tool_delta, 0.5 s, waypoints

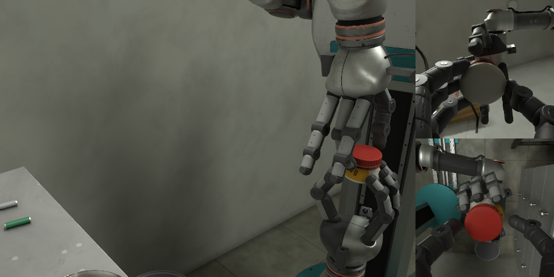R 215 299 590, 15 99 -6, -72 7 -69, 56, tips 0 -38 145, 23 102 130, 0 36 146, -23 102 130. L 213 342 591, 0 -100 0, -88 0 48, 45, tips 0 30 145, 23 -25 146, 0 -32 146, -23 -21 145. Base. Camera 579, 0 43 90, 100 1 0

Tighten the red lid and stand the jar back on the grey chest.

R498501503503538492501t500500500m500500500r500501499 L500500500500500500485t500469489i500515495m500526492r500509497 B500500500
